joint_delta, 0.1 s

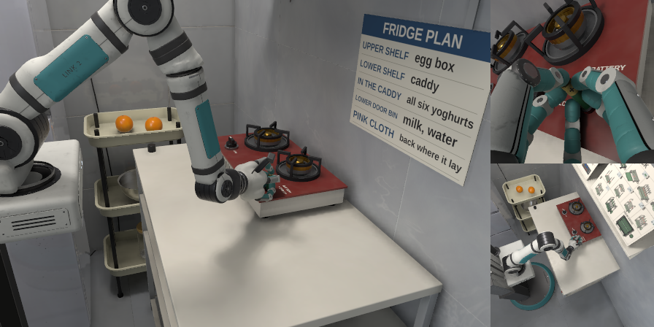R joints 7 44 124 135 64 9, 650 86 108, 79 54 -30, -25 -17 -95, 23, tips 0 -19 145, 12 -4 146, 11 15 145, -12 18 145, -13 -4 146. Torso joints 697. Base. Camera 237 -842 626, 31 85 -42, 94 -34 2

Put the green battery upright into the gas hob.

R499498502501500500501t500499500i501500500m500501500r500501500l499500500 B500500500
